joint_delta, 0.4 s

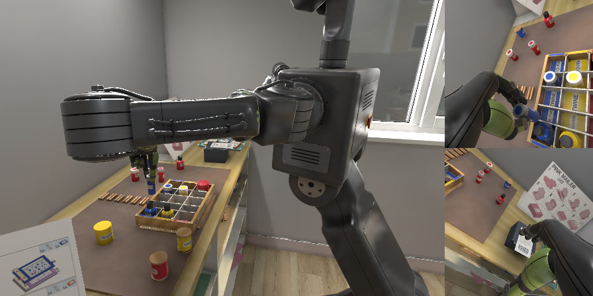R joints 53 84 -41 127 -97 68 -160, 402 -301 1049, -1 -1 -100, 92 40 -1, 96, tips 15 -12 123, 21 106 124, 4 106 125, -13 107 122, -28 104 102. L joints 97 68 -110 121 64 -46 38, 455 230 951, 0 0 -100, -90 43 0, 18, tips 15 -30 124, 24 -62 126, 7 -63 125, -10 -42 56, -22 -42 51. Torso joints 441. Base. Camera -159 684 1301, 56 -76 -33, -80 -60 0

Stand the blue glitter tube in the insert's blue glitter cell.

R500502500501501499500500 L434463499481411528567485t501489497i499506498m499504498r499499500l500500500
